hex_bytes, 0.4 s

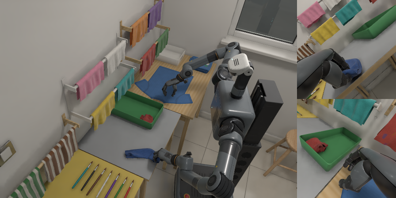R 235 1225 1363, -3 97 -26, -99 1 16, 35, tips 17 21 123, 26 73 125, 6 73 125, -15 73 121. L 152 1308 861, -34 91 23, 76 41 -51, 4, tips 17 -37 123, 24 -56 124, 6 -58 124, -13 -53 121. Base. Camera 1346, 5 68 73, 100 -7 0

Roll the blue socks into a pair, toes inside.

800800800800800800A0C8008008008008008008008008008008008008027C97B54E1817800FFF80B7CC7DB7FF82F7F28008257F18008117F5800800800
